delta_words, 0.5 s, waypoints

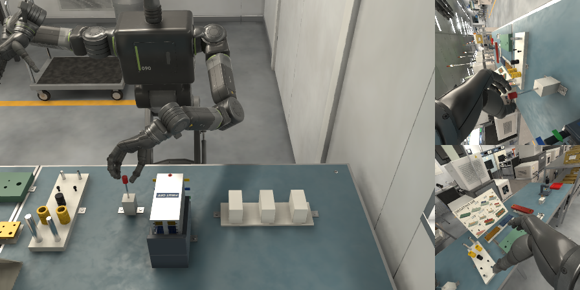R -629 624 1108, 37 62 -69, -89 2 -46, 96, tips 15 -12 123, 21 106 124, 4 106 125, -13 107 122, -28 104 102. L -275 816 849, -25 64 -72, 94 0 -33, 32, tips 15 -23 124, 21 -70 125, 4 -70 125, -13 -71 122, -28 -72 109. Base. Camera 966, 0 64 77, 100 1 0

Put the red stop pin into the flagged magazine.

R right 0 tipaway 0 L down 2 near 1 tipaway 0 close 11t505490501i500505501m500500500r500500500l500500500 B500500500
